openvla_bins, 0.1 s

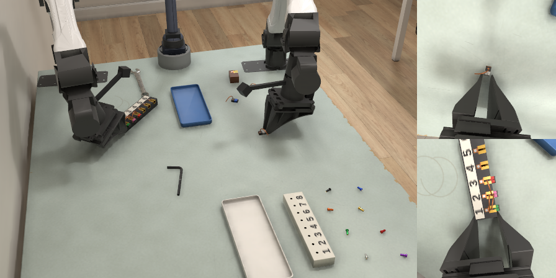R -225 -31 1286, 22 56 80, 88 24 -41, 40. L 143 -28 1268, -13 83 54, -23 -56 80, 17. Camera 731, -2 -81 -58

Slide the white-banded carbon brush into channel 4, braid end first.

128 128 128 128 128 128 121 128 128 128 127 128 128 57
